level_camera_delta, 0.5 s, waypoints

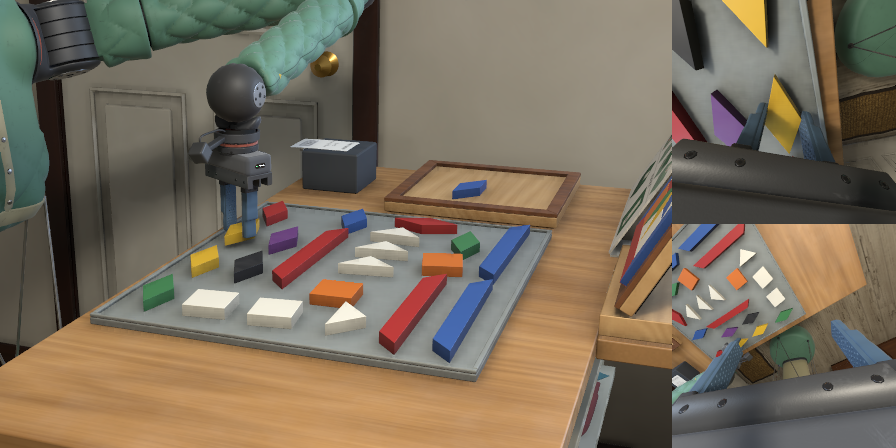R -165 60 1197, 0 100 0, -63 0 -77, 110. L -150 473 1534, 0 100 0, -66 0 75, 39. Camera 508, 0 29 96, 100 0 0

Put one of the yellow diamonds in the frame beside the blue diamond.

R500500500500500500500 L549456538500516500492
